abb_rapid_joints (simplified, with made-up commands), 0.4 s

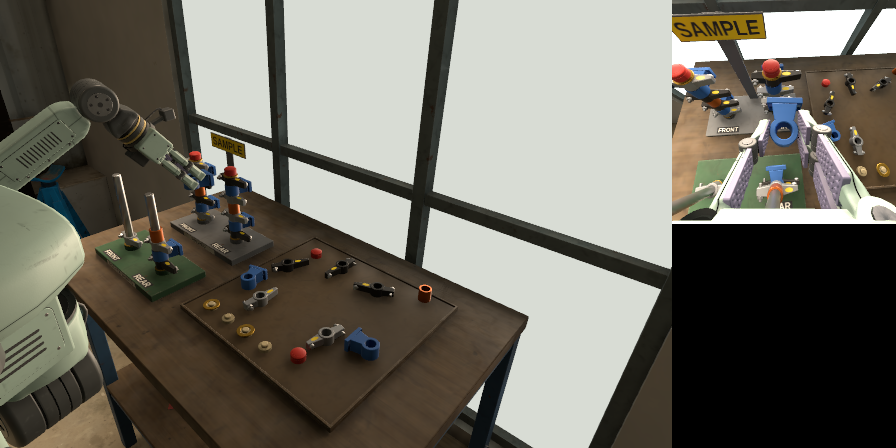R joints -81 97 56 103 76 81 -5, 735 160 1070, 59 -27 -76, -41 -91 0, 34. Torso joints 581. Base. Camera 0 -486 1443, 82 32 -47, 37 -93 2
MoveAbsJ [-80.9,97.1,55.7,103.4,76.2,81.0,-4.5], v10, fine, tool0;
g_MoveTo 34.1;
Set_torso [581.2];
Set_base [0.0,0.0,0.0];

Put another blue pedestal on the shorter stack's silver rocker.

MoveAbsJ [-85.1,96.8,53.5,89.2,74.3,86.8,9.5], v400, fine, tool0;
g_MoveTo 23.6;
Set_base [0.2,0.1,0.0];
